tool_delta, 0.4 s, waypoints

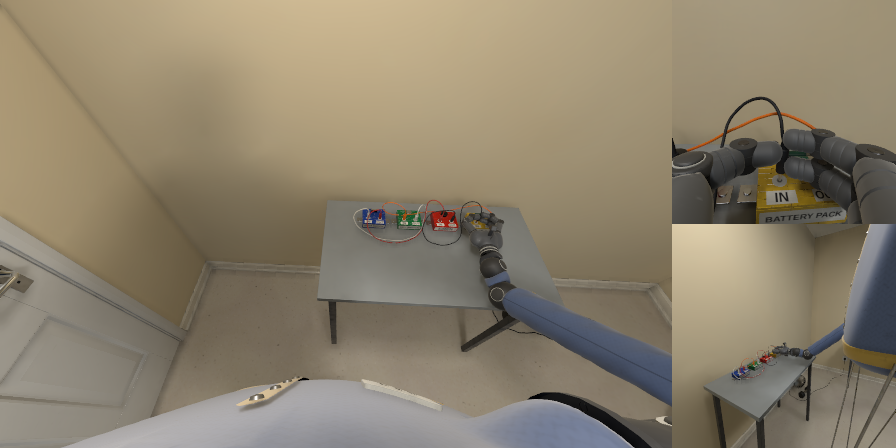R 576 834 672, 21 13 97, 98 -4 -21, 1, tips 0 -13 159, 15 8 160, -15 11 161. Base. Camera 906, 0 80 61, 100 1 0

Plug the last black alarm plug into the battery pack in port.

R494500500500500500499t500523482i500482488m500478486 B500500500
